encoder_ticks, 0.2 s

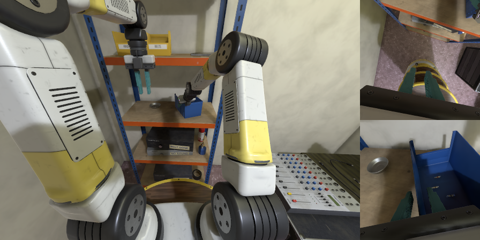R joints -7 34 4 95 -9 7 -7, 800 -28 90, 68 23 -69, 35 -94 3, 35. L joints -8 4 2 89 -9 89 10, 490 151 303, 0 0 -100, 0 -100 0, 24. Camera -46 -1 476, 85 -1 -52, -1 -100 0
1974,2434,2088,3132,1942,2127,1967,35,1953,2089,2067,3060,1944,3063,2165,24

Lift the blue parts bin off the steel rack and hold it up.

1963,2434,2076,3131,1944,2127,1974,0,1953,2089,2067,3060,1944,3063,2165,24
